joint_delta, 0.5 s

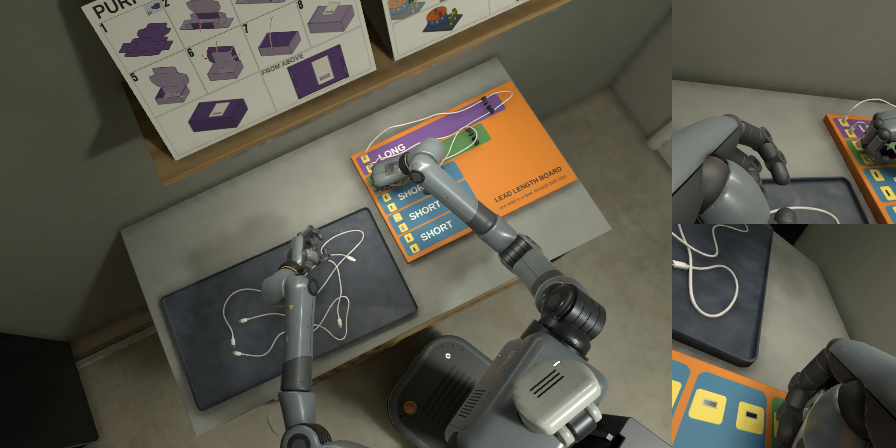R joints 22 27 4 87 53 -77 -40, 626 -314 25, 7 4 -100, 72 69 8, 0, tips 12 44 105, 23 30 95, 6 45 64, -14 43 56. L joints 65 40 -66 81 103 -39 37, 631 -62 119, -40 -65 -64, -91 39 18, 9, tips 17 -28 107, 26 -64 109, 6 -44 75, -13 -40 66. Torso joints 648. Base. Camera 325 154 1508, 22 -19 -96, -78 -63 -5

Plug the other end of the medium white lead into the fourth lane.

R507501500492507495503511t504482504i504538514m500499511r500498513 L502495499495499500501501t500501500i500500500m500500500r500500500 B500500502
